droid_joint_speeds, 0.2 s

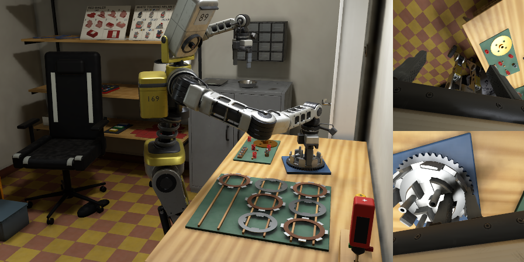R joints 67 36 -71 77 -109 91 -131, 524 -222 41, 0 0 -100, -19 -98 0, 22. L joints 149 60 -124 99 -61 105 -125, 378 332 351, 0 0 -100, 35 -94 0, 110. Torso joints 467. Base. Camera -76 -1640 640, 11 95 -30, 99 -12 -1

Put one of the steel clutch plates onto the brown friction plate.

[0.00, 0.00, 0.00, 0.00, 0.00, 0.00, 0.00, 0.66, 0.00, 0.00, 0.00, 0.00, 0.00, 0.00, 0.00, 0.00, 0.000, 0.000, 0.000, 0.00]
